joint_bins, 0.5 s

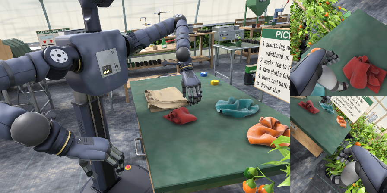R joints 36 92 -50 112 123 -44 -55, 433 -351 940, 8 12 -99, 55 82 14, 48, tips 15 16 124, 21 79 126, 4 78 125, -13 79 122, -28 81 109. L joints -53 118 35 132 67 -34 36, 414 205 930, -6 5 -100, -75 66 7, 68, tips 15 -5 125, 21 -88 126, 4 -88 125, -13 -89 121, -27 -90 108. Torso joints 686. Base. Camera 794 -590 1317, -58 72 -38, 80 60 -9

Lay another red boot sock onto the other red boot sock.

128 128 128 128 128 128 129 127 128 128 128 128 128 128 128 128 128 128 128 128 128 128 128 108 184 144 119 119 102 223 181 128 128 128 128 128 128 128 128 128 128 128 128 128 128 128 128 128 128 128
